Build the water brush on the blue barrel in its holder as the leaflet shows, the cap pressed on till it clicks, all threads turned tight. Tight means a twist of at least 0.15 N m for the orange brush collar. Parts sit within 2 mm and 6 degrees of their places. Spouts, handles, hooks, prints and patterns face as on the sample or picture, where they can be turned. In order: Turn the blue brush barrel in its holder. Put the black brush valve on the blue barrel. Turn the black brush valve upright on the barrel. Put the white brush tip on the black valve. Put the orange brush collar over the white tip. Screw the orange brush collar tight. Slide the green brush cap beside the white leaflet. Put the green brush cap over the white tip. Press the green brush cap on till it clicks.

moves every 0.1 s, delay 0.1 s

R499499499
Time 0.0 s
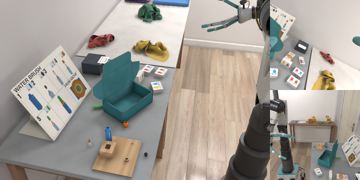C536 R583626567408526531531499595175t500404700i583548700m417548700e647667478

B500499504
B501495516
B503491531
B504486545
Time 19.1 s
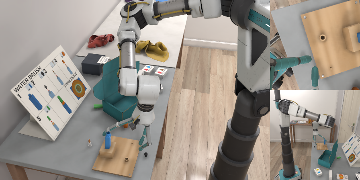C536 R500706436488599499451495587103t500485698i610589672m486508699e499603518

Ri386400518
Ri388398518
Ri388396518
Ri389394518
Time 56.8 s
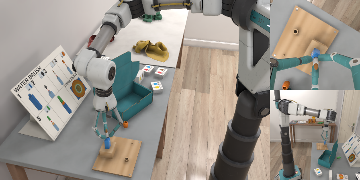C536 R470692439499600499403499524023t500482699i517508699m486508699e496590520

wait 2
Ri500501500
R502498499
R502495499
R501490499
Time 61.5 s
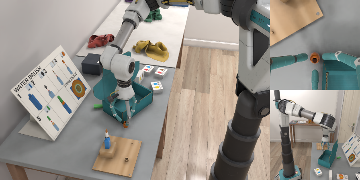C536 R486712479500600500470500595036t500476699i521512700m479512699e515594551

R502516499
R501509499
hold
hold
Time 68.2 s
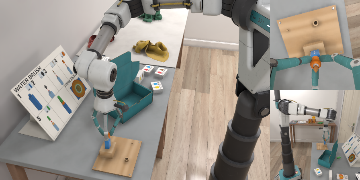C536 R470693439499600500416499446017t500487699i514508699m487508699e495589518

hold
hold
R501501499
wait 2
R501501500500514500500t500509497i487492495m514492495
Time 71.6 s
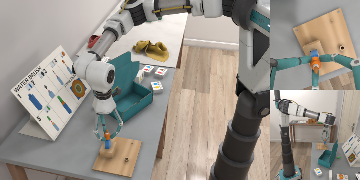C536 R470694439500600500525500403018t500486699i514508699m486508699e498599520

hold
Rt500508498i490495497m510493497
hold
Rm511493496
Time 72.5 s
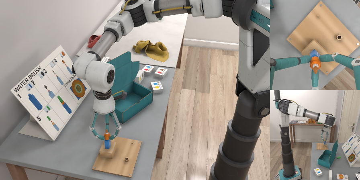C536 R470694439500600500501500400020t500484698i515508698m486508698e498600520

Rt500500499
Rt500499500i499501500m502499499
R502499499500492500500m501500499
R502499499500478500500t500499501i500501501
R501499499500461500500t500498501m500501500
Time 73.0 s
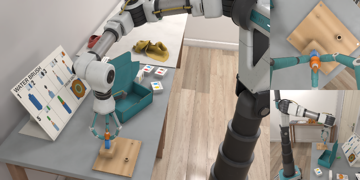C536 R470694439500600500505500400022t500483697i515509698m486508697e498600520

R501499499500445500500i501501501m499502501
R501499500500435500500i503501501
R502498500500430500500t500499501m497502502e498492500
R501498499500428500500t500498501m497501502
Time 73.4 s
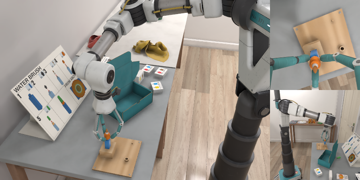C536 R470694439500600500560500420025t500481698i517510699m485510698e498599520

R501498499500427501500m497501501
R501499499500426501500t500499500
R501499499500426500500t500499500
R501499500500426500500
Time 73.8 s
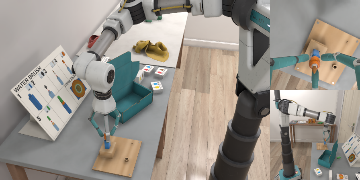C536 R470694438500600500599500488030t500479699i518511699m482511699e497596519

R501498499500426500500
R501498499500426500500e498493499
R501498499500426500500
R501499499500426500500
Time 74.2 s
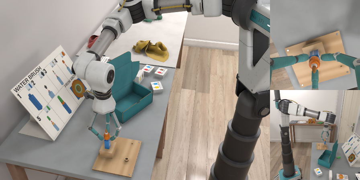C536 R469694438500600500576500564030t500478699i518511699m482511699e497594519

R501499499500426500500
R501499499500427500500
R501498499500427500500
R501498499500426500500e499494500
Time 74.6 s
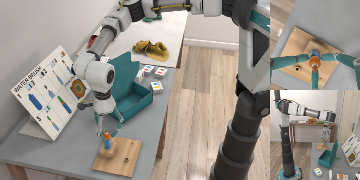C536 R469694438500600500506500600030t500478699i518511699m482511699e496593518

R501498499500426500500
R501499499500426500500
R502499499500426500500
R501498499500426500500
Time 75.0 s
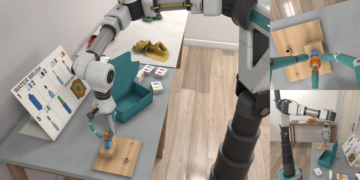C536 R469694438500600500431500572030t500478699i518511699m482511699e496592518

R501498500500426500500
R501498500500426500500
R501499500500427500500e499495500
R502499499500431500500
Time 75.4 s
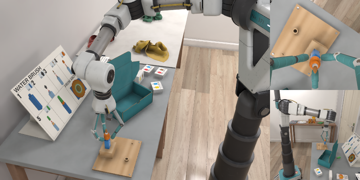C536 R469694438500600500400500499030t500478699i518511699m482511699e496591518

R501499499500438500500
R501498499500453500500
R501499499500471500500
hold
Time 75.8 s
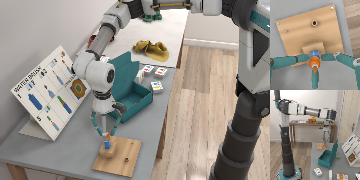C536 R469694438500600500420500439030t500478699i518511699m482511699e495589517

hold
hold
hold
Rt500502500i499499500m502499500
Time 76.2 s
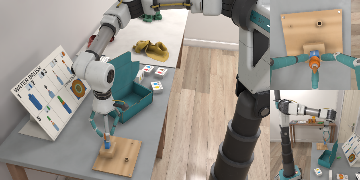C536 R469694438500600500425500434030t500478699i518511699m482511699e495590517

Rt500504500i497498500m504497500
Rt500504500
Rt500504500i497498500m503498500
Rt500503499i496498499m505497498
Rt500507497i491495497m510494496
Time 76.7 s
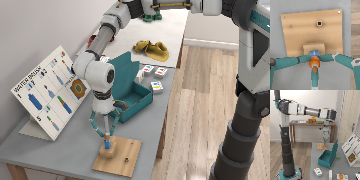C536 R469694438500600500425500434021t500483699i515508699m485509700e495590517

R501498499501503500500t500506498m509495497
R501498500501515500500t500507498i491495497m510494497
R501498499500530500500
R501499499500548500500i491495497
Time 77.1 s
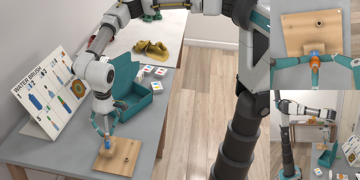C536 R469694438500600500420500440019t500484698i514508699m487508699e495590517

R502499499500561501500
R501499499500569501500
R501499499500572501500e501502502
R501499500500573500500t500508498i488495496m510492496
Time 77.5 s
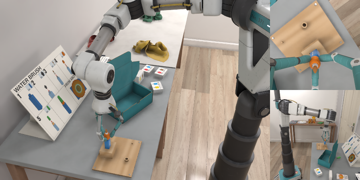C536 R469694438500600500400500501019t500484698i514507699m487508699e496591517

R502499500500574500500t500509497i487494495m511491495
R502499499500574500500t500510497i486494495m513491495
R502499499500574500500
R501499499500574500500
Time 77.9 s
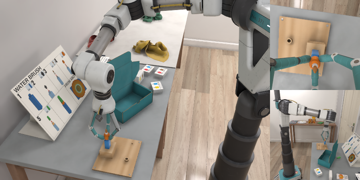C536 R469694438500600500432500574018t500484698i513507698m487508699e496592518

R501499499500574501500e501503501
R501499499500574501500
R501499499500574501500
R501499499500574500500
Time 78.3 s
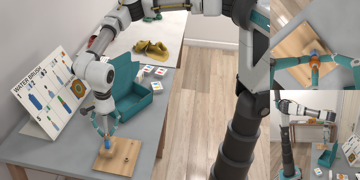C536 R469694438500600500497500600018t500484698i513508698m487508699e496593518

R501499500500574500500
R501499500500574500500
R501499500500574500500e501504501
R502499499500574501500
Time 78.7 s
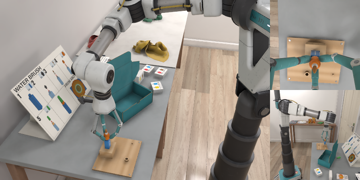C536 R469694438500600500578500563018t500484698i513508698m487508699e497595519

R501499499500574501500
R501499499500574500500
R501499499500574500500i486493495m513490495
R501499499500574500500
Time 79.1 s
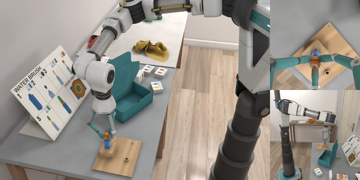C536 R469694438500600500599500486018t500484698i513508698m487508699e497597519

R501499499500574500500
R502499500500574500500e502505502
R501499500500573500500
R501499499500566500500
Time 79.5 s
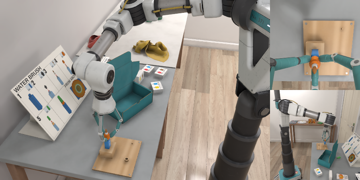C536 R469694438500600500558500418018t500484698i513507698m487507699e498599519

R501499499500556500500
R501499499500538500500
hold
hold
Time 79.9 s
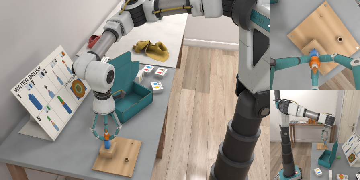C536 R469694438500600500504500400018t500484698i513507698m487507699e498600520

hold
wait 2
Rt500505499i493497498m506495498
Rt500499500i500500501m500500501
Ri501500500m499500500
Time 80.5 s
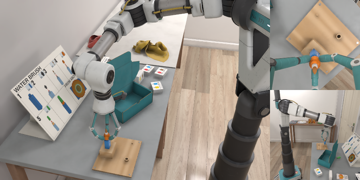C536 R469694438500600500500500400021t500483699i515508699m486508700e498600520

Rt500499500i501501500m499501500
Rt500498500i501501499m498501499
Rt500498500i502501500
hold
Rt500499500i502501500m497502500
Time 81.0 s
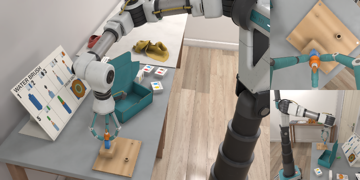C536 R469694438500600500500500400026t500480699i517509699m484509699e498600520

R502499499501492500500t500498500i502502500
R502499499501478500500
R502499499500461500500t500499501i501501501
R501499500500445500500
R501499500500435500500e498492501
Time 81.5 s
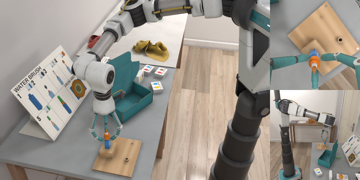C536 R469694438500600500526500403031t500478699i519511699m481511699e498599519

R501499500500429500500
R501498499500427500500
R501498499500426500500
R501498499500426500500
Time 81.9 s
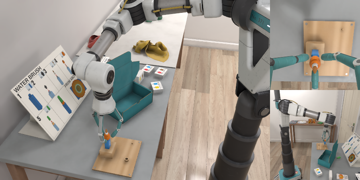C536 R469694438500600500586500449031t500479700i519511700m481511699e497597519

R502499499500426500500
R501499499500427500500
R501499499500427500500e499494500
R501499500500426500500
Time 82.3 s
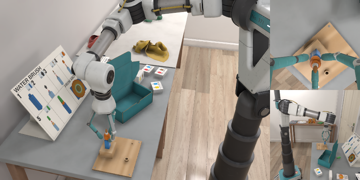C536 R469694438500600500598500518031t500479700i519511700m481511699e497596519

R501499500500426500500
R501499500500426500500
R501498499500426500500
R501498499500426500500
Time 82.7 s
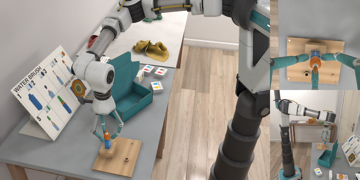C536 R469694438500600500545500589031t500479700i519511700m481511699e496594518

R502499499500426500500e499494500
R502499499500426500500
R501499499500426500500
R501499500500426500500
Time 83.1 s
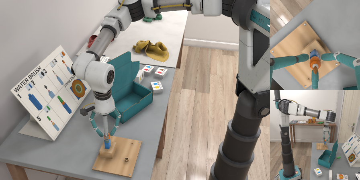C536 R469694438500600500466500594031t500479700i519511700m481511699e496592518

R501498500500426500500
R501498500500426500500
R501498499500426500500
R501499499500426500500e499495500
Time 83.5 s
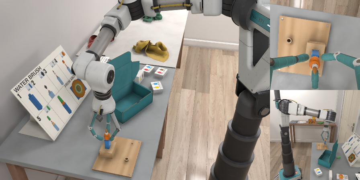C536 R469694438500600500408500539031t500479700i519511700m481511699e496591518

R501499499500426500500
R501499499500431500500
R502499499500438500500
R502499500501453500500
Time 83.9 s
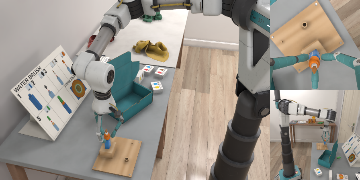C536 R469694438500600500407500462031t500479700i519511700m481511699e495590517

R501499500501471500500
hold
hold
hold
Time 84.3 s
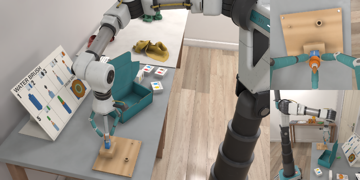C536 R469694438500600500424500435031t500479700i519511700m481511699e495590517

hold
Rt500504500i497498500m501499501
Rt500506500i495497500m503498501
Rm504498500
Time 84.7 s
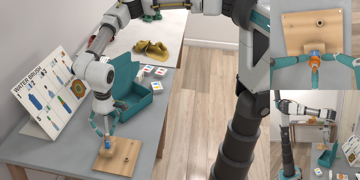C536 R469694438500600500425500434025t500482700i516509700m482510700e495590517

Rt500502499i498499499m502499499
Rt500505498i493496498m506496498
Rt500506498i493496497
R502498499500503500500i493495498m506497498
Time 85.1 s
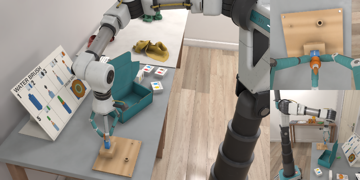C536 R469694438500600500425500434020t500484699i514509699m485508699e495590517

R502498499500515500500t500506498i492495497m507496497
R502499499500530500500t500507498i491494497m509495497
R501499499500548500500t500508498i489494496m509495497
R501499499500561501500
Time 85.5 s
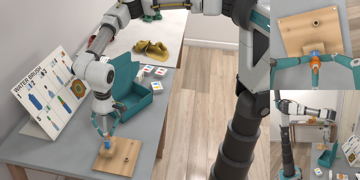C536 R469694438500600500410500456019t500485699i514508699m487509699e495590517

R501499499500568501500e501502502
R501499499500572501500m508494497
R501499499500573500500t500509497i487493495m510493496
R501499499500574500500t500510497i486492495m511492496
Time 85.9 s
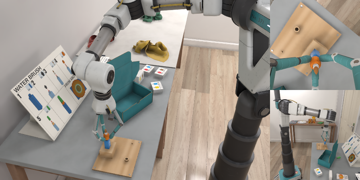C536 R469694438500600500405500531019t500485699i514508699m487509699e496591517

R501499500500574500500t500511496i484492494m513491495
R501499500500574501500e501502502
R501499500500574501500m512491495
R501499499500574501500
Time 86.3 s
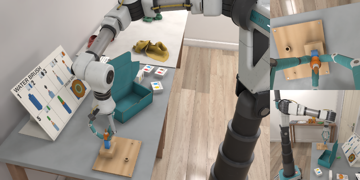C536 R469694438500600500458500591018t500486699i514508699m487509699e496592518

R502499499500574500500
R502499499500574500500
R501499500500574500500
R501499500500574501500
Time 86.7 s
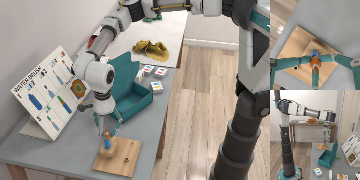C536 R469694438500600500537500593018t500486699i514508699m487508699e496594518

R501499500500574501500e501503502
R502499499500574501500
R501499499500574500500
R501499499500574500500
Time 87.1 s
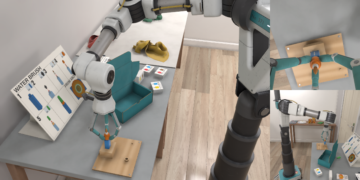C536 R469694438500600500593500537018t500486699i514508699m487508699e497595519

R501499499500574500500
R501499499500574500500
R501499499500574500500
R501499499500574500500e502505502
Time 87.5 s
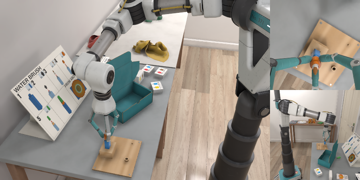C536 R469695438500600500590500457018t500486699i514508699m487508699e497598519

R502499499500574500500
R501499499500573500500
R501499499500566500500
R501499499500556500500
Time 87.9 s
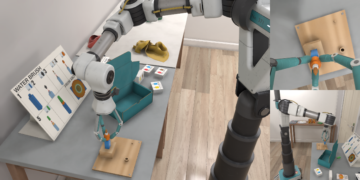C536 R469695438500600500532500405018t500486699i514508699m487508699e498599519

R502499499500537500500t500508498i486493495m510492496
R502499499501520500500t500506498i489494496m508493497
hold
R501499499i489495496
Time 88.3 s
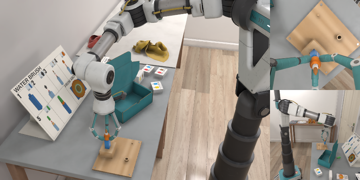C536 R469695438500600500501500400019t500485699i514508699m486508699e498600519

R501499500500501501500m508494497
hold
hold
R501499499500500500500
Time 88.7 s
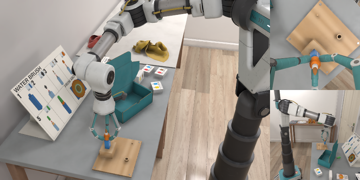C536 R469695438500600500500500400019t500485699i514508699m486508699e498600519

hold
Rt500504499i495497498m504497498
Rt500501500i500500501m500500501
Rt500499500i501501500m499500500
Rt500498500i501501500m499501500
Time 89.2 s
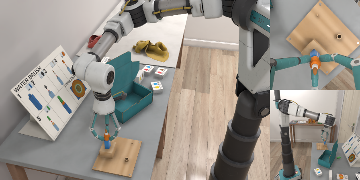C536 R469695438500600500500500400021t500484699i515509700m485508699e498600519

Rt500498499i501501499m498501499
Rt500497500i502501500m498501500
Ri502501500m498501500
Rt500498501i502501501m498501501
